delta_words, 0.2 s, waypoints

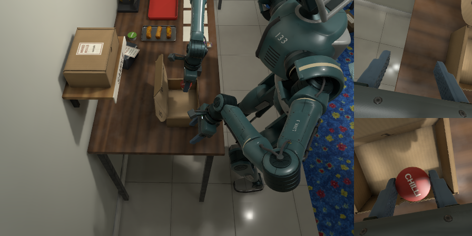R 23 957 784, -18 98 0, 2 0 100, 48. L 46 933 530, -47 88 0, 0 0 100, 68. Base. Camera 1078, -1 84 54, 100 2 0

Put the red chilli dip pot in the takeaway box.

R right 18 down 3 near 51 tipaway 0 close 1 L right 0 B500500500
